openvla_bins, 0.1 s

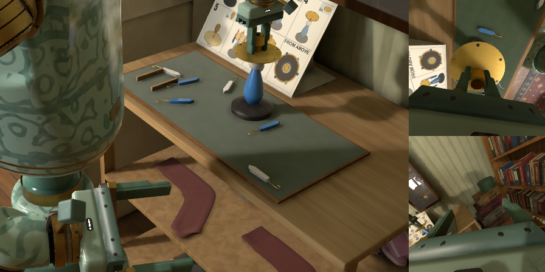R -42 116 846, 95 -7 31, 26 74 -63, 110. L 133 -224 1648, -4 83 56, -81 30 -50, 29. Base. Camera 1656, 4 -83 -56

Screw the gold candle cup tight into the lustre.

128 128 128 128 128 128 255 128 128 128 128 128 128 102 128 128 128
